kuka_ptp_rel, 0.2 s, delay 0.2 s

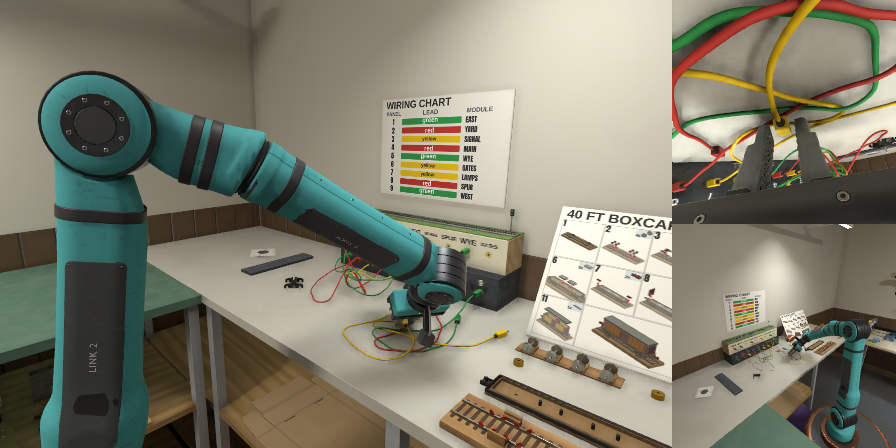R joints 60 2 120 51 65 -111, 483 -414 24, 64 30 -71, -42 91 0, 22. Camera -335 -447 417, 95 22 -21, 22 -97 0

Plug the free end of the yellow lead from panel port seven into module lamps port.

PTP_REL {A1 -0.02, A2 0.05, A3 -0.01, A4 0.00, A5 0.01, A6 0.03}
GRIP(0.0)
